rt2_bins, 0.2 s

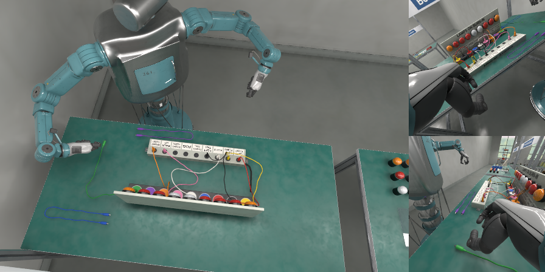R 246 -414 140, -47 37 -80, 61 79 1, 10, tips 17 29 106, 18 65 108, 6 44 74. L 369 396 190, -17 -20 -97, -77 64 0, 10, tips 18 -29 106, 18 -64 107, 7 -44 75. Base. Camera 913 -199 1293, -35 22 -91, 48 88 3

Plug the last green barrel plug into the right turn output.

0 128 128 128 128 128 128 230 128 128 128 128 128 128 128 128 128 128 128 128 128 128 128 229 128 128 128 128 128 128 128 128 128 125 115 132
